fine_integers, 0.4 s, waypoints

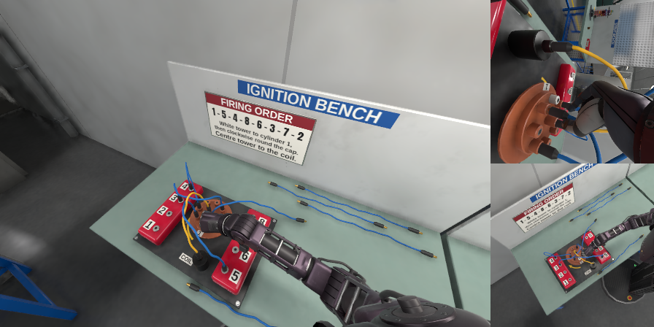R 473 29 954, 74 1 -67, -1 100 0, 8, tips 12 25 104, 13 54 106, 6 36 62, -8 34 54, -18 33 48. Base. Camera 129 -19 1568, 68 -15 -72, -22 -98 0
47346,2907,95449,-92,23039,37,809,1186,2451,10398,1256,5414,10574,570,3625,6170,-839,3403,5366,-1788,3294,4782,0,0,0

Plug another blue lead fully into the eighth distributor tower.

47449,2787,95392,-91,23040,39,34,1286,2851,10498,1356,4714,10574,563,3667,6115,-840,3405,5543,-1790,3295,4928,-4,-1,0
